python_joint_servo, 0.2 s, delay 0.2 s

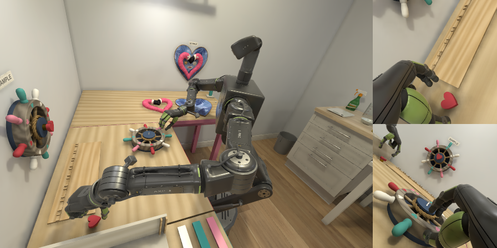R joints 66 39 -102 129 -22 -42 89, 381 58 65, 39 51 -77, 48 60 64, 32, tips 15 24 124, 23 70 125, 7 71 125, -10 41 66, -21 39 60. L joints 89 87 -96 73 107 -48 -25, 456 606 75, 0 1 -100, -100 7 0, 65, tips 15 -6 125, 24 -87 126, 6 -86 125, -10 -40 66, -22 -39 59. Torso joints 373. Base. Camera 198 861 609, 6 -85 -52, -98 -16 15
right.servo_j([1.145, 0.682, -1.784, 2.258, -0.387, -0.736, 1.548])
right.gripper.move(0.032)
right.move_thumb(0.015, 0.024, 0.124)
right.move_index(0.023, 0.070, 0.125)
right.move_middle(0.007, 0.071, 0.125)
right.move_ring(-0.010, 0.041, 0.066)
right.move_little(-0.021, 0.039, 0.060)
left.servo_j([1.549, 1.524, -1.683, 1.277, 1.861, -0.836, -0.435])
left.gripper.move(0.065)
left.move_thumb(0.015, -0.006, 0.125)
left.move_index(0.024, -0.087, 0.126)
left.move_middle(0.006, -0.086, 0.125)
left.move_ring(-0.010, -0.040, 0.066)
left.move_little(-0.022, -0.039, 0.059)
torso.move(0.373)
base.move(0.000, 0.000, 0.000)

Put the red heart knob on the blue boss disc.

right.gripper.move(0.031)
right.move_little(-0.022, 0.039, 0.059)
left.servo_j([1.523, 1.512, -1.694, 1.257, 1.904, -0.805, -0.483])
left.gripper.move(0.055)
left.move_thumb(0.015, -0.012, 0.125)
left.move_index(0.024, -0.082, 0.126)
left.move_middle(0.006, -0.081, 0.125)
